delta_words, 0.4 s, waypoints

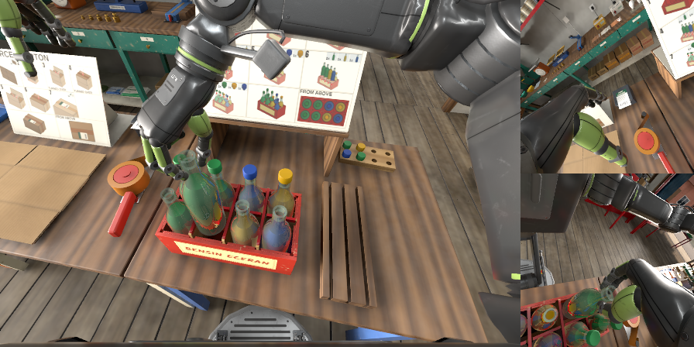R -108 263 224, 0 100 1, -80 0 -60, 18, tips 15 30 124, 23 63 126, 6 63 125, -10 43 56, -22 42 51. L -385 183 423, 0 100 0, 1 0 -100, 96, tips 15 12 123, 21 -106 124, 4 -106 125, -13 -107 122, -28 -104 102. Base. Head 0 52. Camera 599, 0 79 62, 100 0 0

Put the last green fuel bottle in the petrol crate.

R right 1 down 10 tipaway 0 close 14t502523492i498486495m500488495r500500500l501499500 L right 0 tipaway 0 B500500500 E500500
